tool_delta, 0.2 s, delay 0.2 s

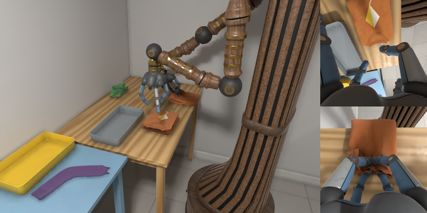R 138 739 1603, 58 79 -21, -76 44 -48, 8, tips 0 -15 176, 12 -4 175, -2 13 175, -12 1 174. L -24 587 1169, 1 100 0, 98 0 19, 54, tips 0 37 179, 146 0 157, 0 -37 178, -142 0 161. Base. Camera 1580, 1 47 88, 100 -2 0

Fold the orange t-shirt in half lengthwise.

R499501499497498500492t500507496i492504495m502492495r507499496 L500500500500500500501t500500500i500500500m500500500r496500496 B500500500
